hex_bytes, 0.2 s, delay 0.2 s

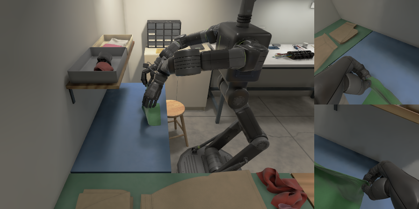R -63 576 1111, -9 94 -33, -100 -10 0, 0, tips 16 43 123, 22 55 125, 4 53 125, -13 50 122, -27 51 109. L -62 585 901, -26 94 21, 39 -10 92, 0, tips 15 -44 123, 21 -56 125, 4 -54 125, -13 -50 121, -28 -51 109. Base. Camera 1538, 0 55 84, 100 0 0

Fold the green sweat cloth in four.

7B78DB9067997C77DCFFF80080080080080080080080080080080080080080080087977092480883B831FFF800800800800800800800800800800800800800800800800800800
